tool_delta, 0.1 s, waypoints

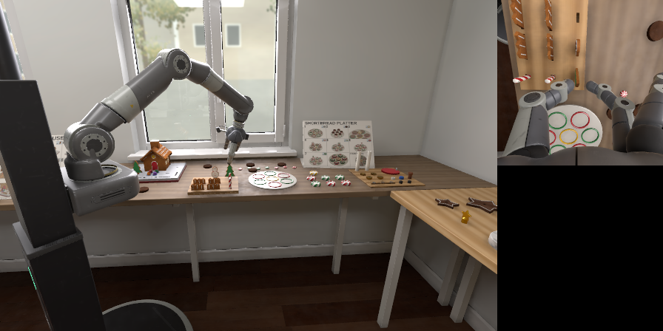R -102 380 1245, -27 96 5, -5 -7 100, 21, tips 0 -23 176, 30 125 157, 0 21 178, -30 124 157. Base. Camera 505, 0 32 95, 100 1 0

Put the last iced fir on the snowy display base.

R499500500500500499499t500500500i500500500m500499501r500499502 B501500500
